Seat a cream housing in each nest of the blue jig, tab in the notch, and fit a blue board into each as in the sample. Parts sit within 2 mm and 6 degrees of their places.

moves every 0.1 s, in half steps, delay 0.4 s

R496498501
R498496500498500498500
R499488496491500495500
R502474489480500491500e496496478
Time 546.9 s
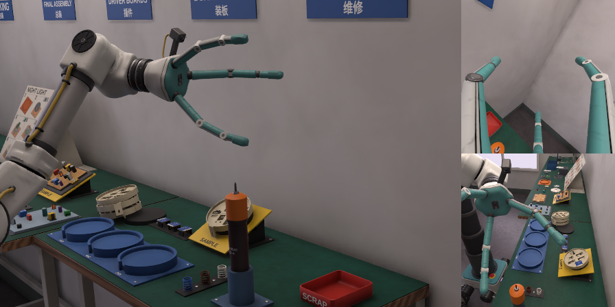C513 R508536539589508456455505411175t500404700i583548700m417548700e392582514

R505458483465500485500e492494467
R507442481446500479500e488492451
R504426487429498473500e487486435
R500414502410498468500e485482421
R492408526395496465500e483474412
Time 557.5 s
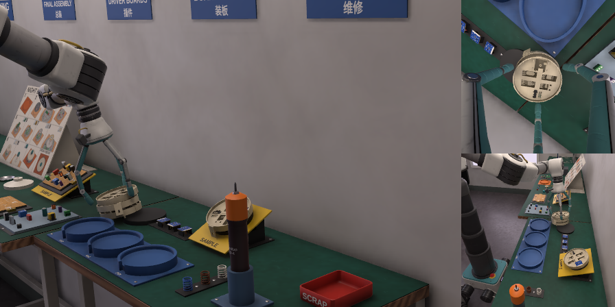C513 R416622690522597500430516569119t500434700i557533700m442533700e419535601

Rt500514499i483490499m517490499
hold
R498496500
R496486499
R492472499
R489460498
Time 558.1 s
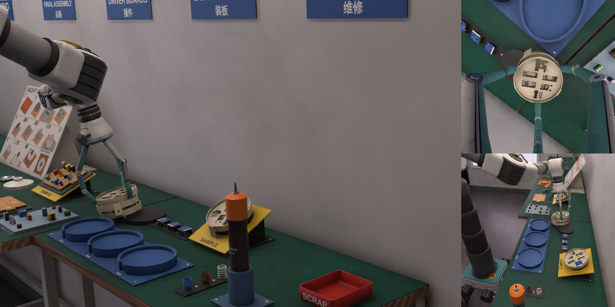C513 R417622690522597500430516569104t500442699i551529700m449530700e419535601

R492456489498494502500e524480496
R499464460495476505500e552484471
R508476426489454508500e580490442
R517490396487436510500e596496417
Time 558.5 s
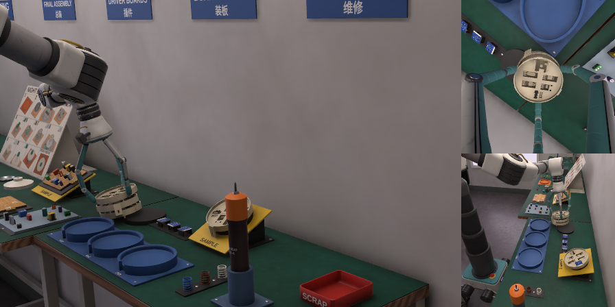C513 R416620690522597500430516569104t500442699i551529700m449530700e420534601

R523500381486426512500e600494404
R524504376486422514500
R524506376488422514500
R522504377490422514500
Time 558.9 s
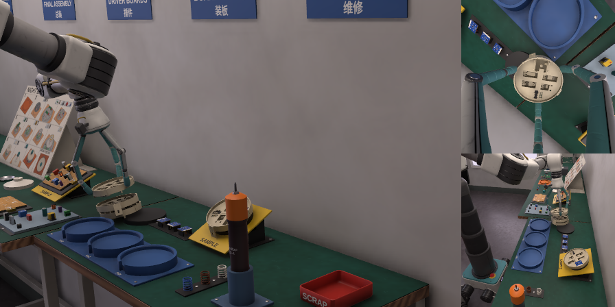C513 R416614685520598500422516560104t500442699i551529700m449530700e428532597

R522506377490422512500
R522506377492420511500
R522506379492422513500t500511500i483491499
R521512383494424513500
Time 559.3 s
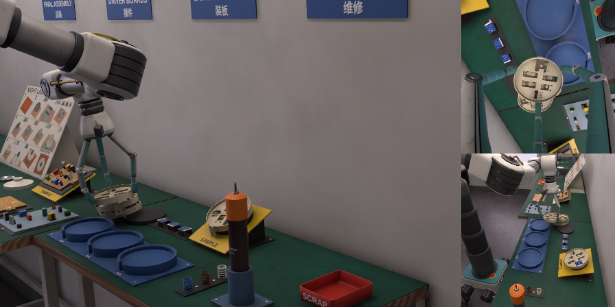C513 R419615667514599500404514525104t500442699i551529700m449530700e444530579

R519518392496430513500
R512530425499448508500
R505538459499472504500
R500532488
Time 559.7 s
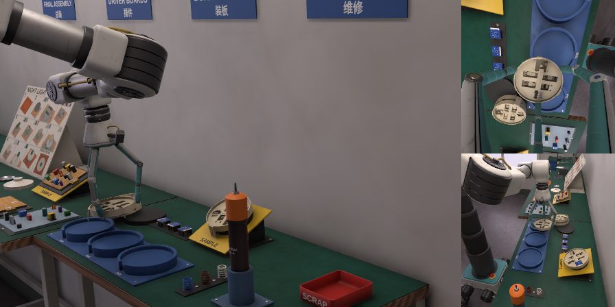C513 R423616643506600501404506472104t500442699i551529700m449530700e456527560

hold
hold
hold
Rm517491499
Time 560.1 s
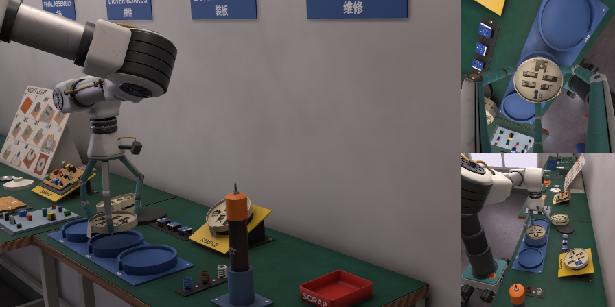C513 R425621628500600501418500442104t500442699i551530700m449530700e460525546

R498500500
R500508500
R500516502
R500522502
R500522502
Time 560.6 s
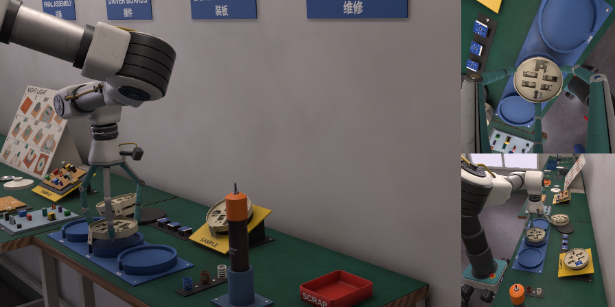C513 R426623628500600500419500442104t500442699i551530700m449530700e459526546

R498520500
R498518500
hold
hold
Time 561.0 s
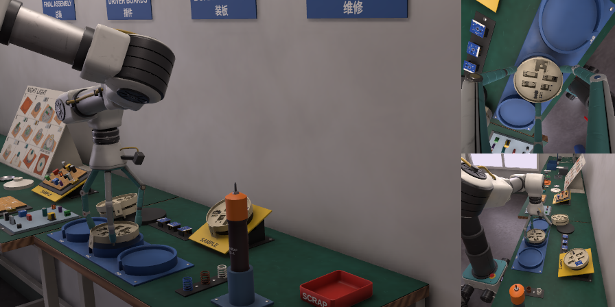C513 R426626628500600500419500442104t500442699i551530700m449530700e459527546

hold
Rt500509500i487494500m513493500
R498500500t500503500i496498500m504498500
Rt500499500i501500500m499500500
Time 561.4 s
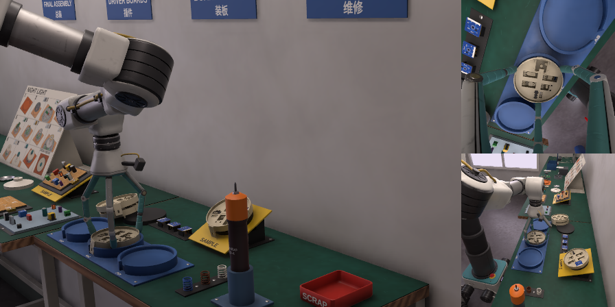C513 R426629628500600500419500442104t500442699i551530700m449530700e458529547

Rt500498500i501500500m499500500
Rt500498500i501501500m499501500
Rt500498500i502501500m498501500
Rt500494500i505503500m495503500
Rt500492500i507504500m494503500
Ri504502500m497502500
Rt500498500
R498494500
R498476500
R496450503e513470496
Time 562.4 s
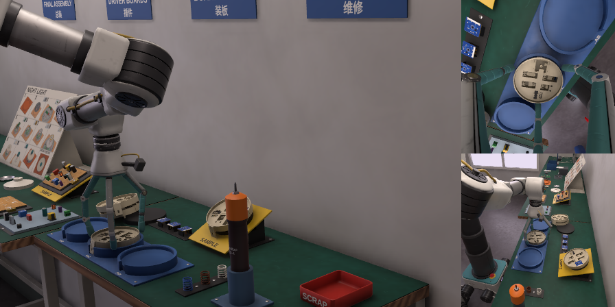C513 R426629628500600500419500442119t500434699i557533700m442533700e458529547

R492426515504508499500e514464500
R490416536508520499500e511466508
R483432568516540497500
R475454595524556498500
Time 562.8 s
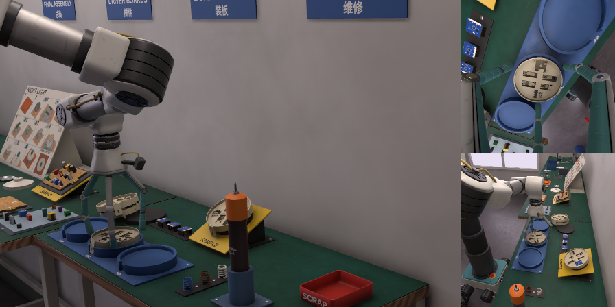C513 R426628628500600500419500442123t500432699i558534700m442534700e458529547

R470476614530566499500
R470486623533570501500
R470490623533570505500
R470492623536570506500
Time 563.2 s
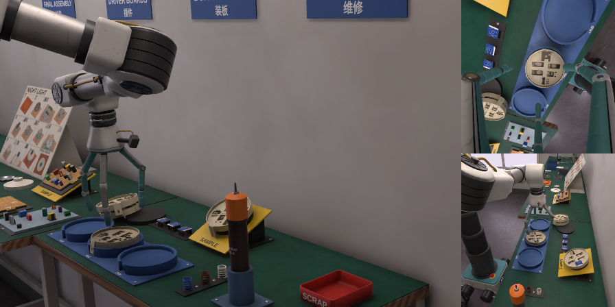C513 R425616633501600504413503450123t500432699i558534700m442534700e460524548

R471496618536568510500
R472502612534564511500
R477504593530552511500
R482504572524540508500
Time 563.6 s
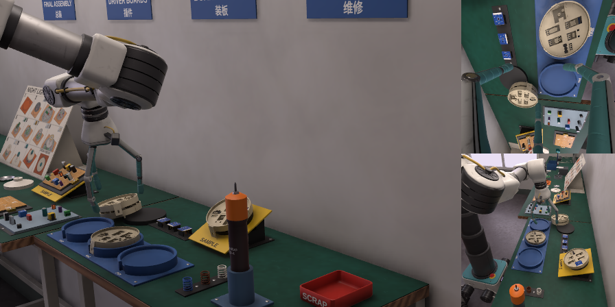C513 R420613657506597523400507494123t500432699i558534700m442534700e454531557

R488504540515524506500
R493500519
hold
hold
